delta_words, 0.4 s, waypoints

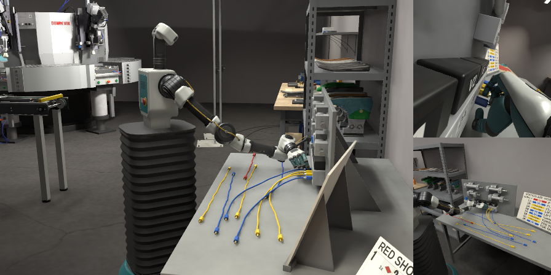R 448 593 1869, 35 75 -56, -17 -53 -83, 16, tips 17 25 107, 18 67 108, 6 44 68, -10 41 59, -22 40 54. Base. Camera 651, 0 22 97, 100 1 0

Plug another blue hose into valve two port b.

R left 9 up 9 away 20 tipaway 1 ccw 4 tipleft 1 close 2t501502499i500500500m500500505r500500505l500499504 B500500500
